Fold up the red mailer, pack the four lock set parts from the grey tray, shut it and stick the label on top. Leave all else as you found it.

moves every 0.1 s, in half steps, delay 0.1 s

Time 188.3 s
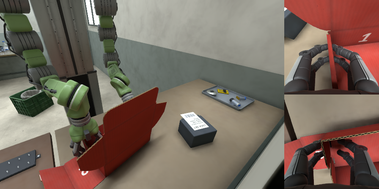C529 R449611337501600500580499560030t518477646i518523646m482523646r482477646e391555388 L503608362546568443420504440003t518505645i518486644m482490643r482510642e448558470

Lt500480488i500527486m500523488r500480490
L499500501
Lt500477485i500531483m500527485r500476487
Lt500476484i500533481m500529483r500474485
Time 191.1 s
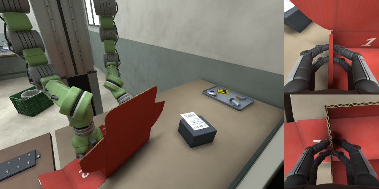C529 R455612328500600500569499572001t518494647i518511647m482508647r482491647e399551381 L502609363556568453433504426003t518508644i518489644m482490643r482509643e449558467

Rt500518489i500474485m500475484r500525485
Rt500526483i500464476m500464474r500535475 Lt501479487i500529483m500527484r500478488
Rt500522486i500469481m500469479r500531480 L499500501496498496500t501483491i500523488m500521489r500484493
R499500501t500518490i500474485m500474484r500526485 L497502503492496489500t500486493i500518491m500516492r500489496
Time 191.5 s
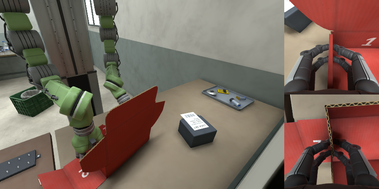C529 R455612328500600500569499572000t518496646i518509646m482506646r482493646e399551381 L502609363557567452433504426003t518508644i518489644m482490643r482509643e449558468

R499502501t500515492i500477488m500477487r500522488 L497506503490496484500t500488494i500515493m500513494r500493497
Rt500514493i500479490m500479489r500520490 L497512503490498487500t500490495i500513495m500511496r500495499
R499504501t500513493i500481490m500481489r500518490 L499520501490500490500i500512494m500509496r500497499
R500508500t500512494i500482491m500482491r500517491 L501528501492500489500i500511495m500509497r500498500
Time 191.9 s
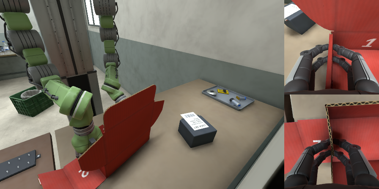C529 R455612328501600500569499572000t518496646i518509646m482506646r482493646e399551381 L502608363562561451435505424004t518508644i518488645m482489644r482510643e449559468

Ri500483492m500483491 L503530503492500489500t500493497m500510496r500494497
Rt500511494 L504528507490502490500i500512495
Rm500484492r500516492 Lt500495498i500512495m500511496r500496498
Rt500511495i500484493 Lt500496498r500497499
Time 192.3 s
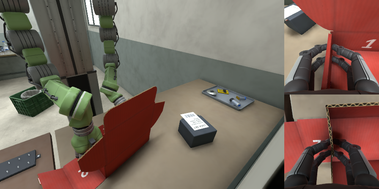C529 R455613328501600500569499572000t518496646i518509646m482506646r482492646e399551380 L501609362564560451436506423005t518506644i518486645m482486644r482507642e449559467

Rt500510495i500485493m500485493r500515493 L506524509i500511495m500510496r500499499
R503506500t500509496i500486494m500487494r500514494 L506518509494506497500t500497499i500510496m500509497
R503508500i500487494m500488494r500513494 L506510509499508504500t500498499i500509497m500508497r500501500
R501510499t500508496i500488495r500512494 L506504509501508507500i500508497
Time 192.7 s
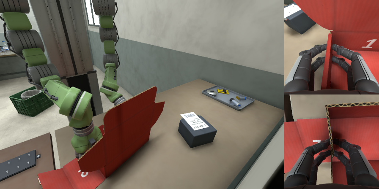C529 R455613328501600500569499572000t518495646i518509646m482506646r482492646e399551381 L501609362564561452437506423005t519506644i518486645m482486645r482508642e449559467

R501512499r500512495 L504496507501508507500t500498499m500507498r500501501
R501512501i500489495m500489495r500511495 L501496507500506506500i500506498m500505498
R500512503 Lt500497499i500504499m500503499
R497510503t500507497 Lt500499500i500501500m500499500r500502501
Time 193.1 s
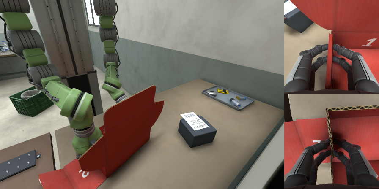C529 R456614328501600500569499572000t518495646i518509646m482506646r482492646e399551380 L502609363559565452434504425005t519508645i518487645m482488644r482510643e449558468

Lt500498499m500501500r500501500
L500498500m500501500
Li500501499m500499500r500502500
Lt500495499i500503499m500502500r500499500
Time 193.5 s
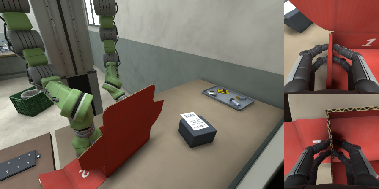C529 R456614328501600500569499572000t518495646i518509646m482506646r482492646e399551380 L502609363559565452434504425007t519509645i518486645m482487645r482511644e449558468

hold
Lm500504499r500499500
L500502503t500495498i500504499m500505498r500498500
L501504504499502499500i500505499m500506498r500498500
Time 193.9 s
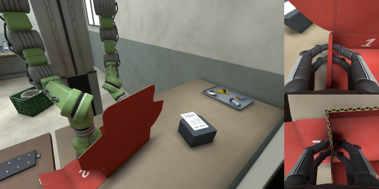C529 R456614328501600500569499572000t518495646i518509646m482506646r482492646e399551381 L502609363559565451434504425006t519508645i518486645m482487645r482511644e449558468

L503510506497502497500t500494497i500506498m500506498r500497499
L504516507497502497500
L506522509497502497500t500493497
L507528510496502496500
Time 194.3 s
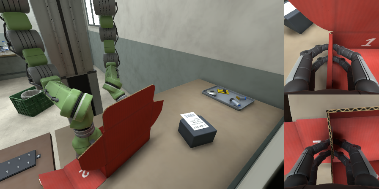C529 R455614328501600500569499572000t518495646i518509646m482506646r482492646e399551380 L502609363559564450433504426005t519508645i518487645m482488645r482510644e449558469

Rt501507497m500490496r500510496 L507528510496502496500t500495498i500507497m500506498
hold
hold
Rt500506498i500491497m500491497r500508497 L507528510494502494500
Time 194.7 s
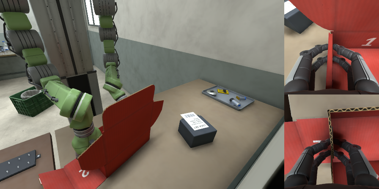C529 R455614328501600500569499572000t518495646i518509646m482506646r482492646e399551380 L502609363558564450433504426005t519508645i518487645m482488645r482510644e449558468

R500506503t500502499i500497499m500497499r500503499 L508530511493502493500t500489495i500516493m500514494r500489495
R500504503t500499500i500501500m500501500r500499500 L510532513t500482490i500527486m500525486r500478488
R501498501i500501500 L510534513493502493500t500479488i500529483m500528484r500476486
R500480500t500498500i500502500m500502500r500498500 L508528511494502494500
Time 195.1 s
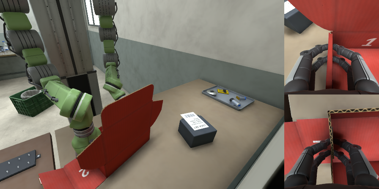C529 R455614328501600500569499572001t518494647i518511646m482508646r482491646e399551381 L502609363558564450433504426004t519507645i518488645m482489644r482509643e449558468

R499460501t500498500i500502500m500502500r500498500 L507520510496500496500i500529484
R500448503t500494500i500505500m500505500r500495500 L504512507496498496500
R497444503500500500500t500488500i500511500m500511500r500489500 L500506506497498497500
R494440503t500484500i500516500m500516500r500484500 L499500504
